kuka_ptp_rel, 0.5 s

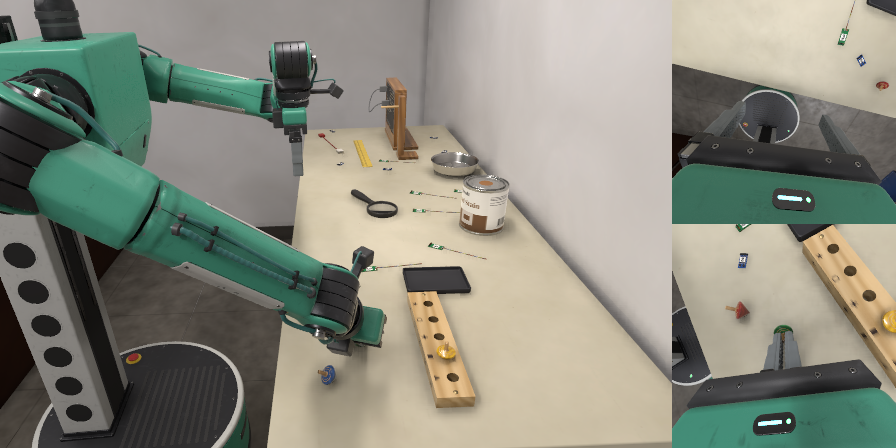R joints -66 115 28 91 155 -36 -90, 577 -433 826, 25 56 -79, 91 -41 0, 5. L joints 74 7 -64 100 77 -115 87, 498 -58 1011, 0 0 -100, 0 -100 0, 110. Torso joints 610. Base. Camera 500 -1043 1344, 7 89 -45, 100 -9 -3

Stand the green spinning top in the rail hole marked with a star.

R: PTP_REL {A1 9.44, A2 2.81, A3 -7.51, A4 2.64, A5 -6.27, A6 -1.10, A7 8.52}
R: GRIP(0.0)
L: PTP_REL {A1 -0.02, A2 0.06, A3 0.01, A4 0.03, A5 0.00, A6 0.02, A7 -0.03}
